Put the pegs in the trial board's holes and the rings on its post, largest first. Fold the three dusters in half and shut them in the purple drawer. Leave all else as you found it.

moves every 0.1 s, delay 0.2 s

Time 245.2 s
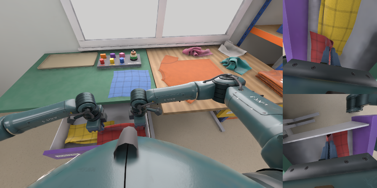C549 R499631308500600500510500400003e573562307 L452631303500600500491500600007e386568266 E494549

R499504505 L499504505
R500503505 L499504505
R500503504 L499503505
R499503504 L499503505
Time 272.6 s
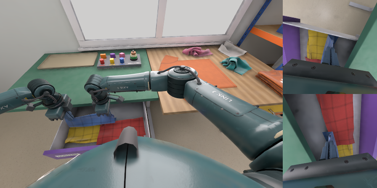C549 R460622316501600500509500400002e533554307 L412622311500600500490500599002e372551250 E494549

R501509488 L501509488
R501509488 L501509488
R502509489 L502509488
R501508489 L502508489
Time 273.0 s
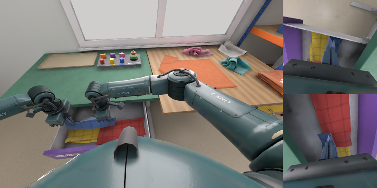C549 R460626311500600500509500400002e534557307 L413626307500600500490500600002e371551247 E494549

R501507489 L501507489
R501507489 L501507489
R501508489 L501507489
R501508489 L501507489
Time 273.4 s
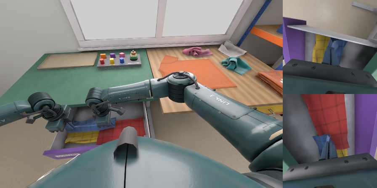C549 R461629307501600500509500400002e534559306 L413630302500600500490500599002e370551245 E494549

R501507489 L501507489
R501506489 L501507489
R501506490 L501507490
R501506490e502506498 L501506491
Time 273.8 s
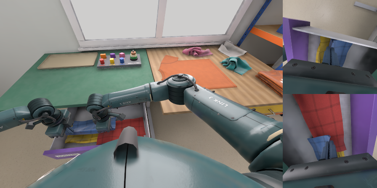C549 R461633302500600500509500400002e534561306 L414632297500600500490500599002e370551242 E494549

R501505490e502506498 L501505491
R501504491e501505498 L501503492
R501503493 L501503492
R501502494 L501503493
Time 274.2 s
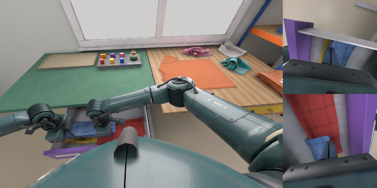C549 R462635298500600500509500400002e534563305 L414635293500600500490500599002e369551240 E494549

R500502495 L500502495
R500501497 L500501497
hold
hold
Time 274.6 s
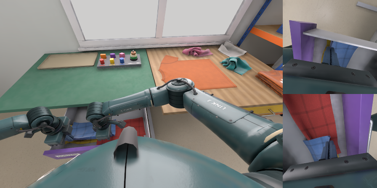C549 R462636295501600500509500400002e534564304 L414636291500600500490500599002e369551239 E494549

R500500500
hold
hold
R500500500500500500528 L500500500500500500528
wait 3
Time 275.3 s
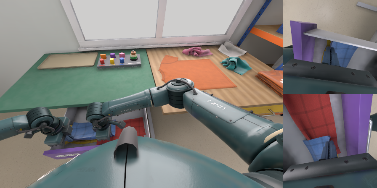C549 R462636295501600500509500400005e534564304 L414636291500600500490500599007e369551238 E494549

hold
hold
hold
hold
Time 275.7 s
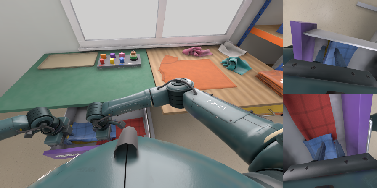C549 R462636295501600500509500400030e534564304 L414636291500600500490500599030e369551238 E494549

R500500499 L500500499
R500500498 L500500498
R501500496 L500500496
R501499495 L501499495
R501497494 L501496494
R500493495 L501493495
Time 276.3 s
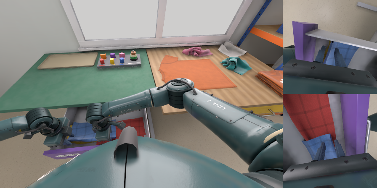C549 R462636294501600500509500400030e534564304 L414636290500600500490500599030e369550238 E494549

R500488497 L500488497
R500483498 L500484498
R501480499 L500481499500501500500
R503480501 L501480500500502500500
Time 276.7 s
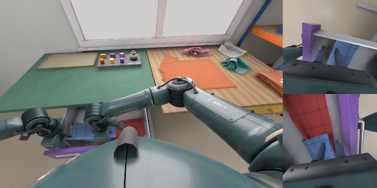C549 R462632292501600500509500400030e534563305 L415632288500600500490500599030e368549236 E494549

R506480504 L502482501500505500500
R511479507500500500503 L503484502500509500497
R516480510 L504488503500513501500
R520481512 L504490503500516501500
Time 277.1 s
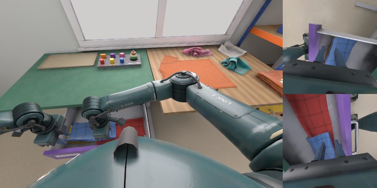C549 R464624293500600500509500400030e536559307 L415624288500600500495500600030e367546234 E494549

R523482513 L506491504501518501500
R523481514500500500503 L506492504501519501496
R524481514 L506492504500520501500
R524481514 L505492504500519501500
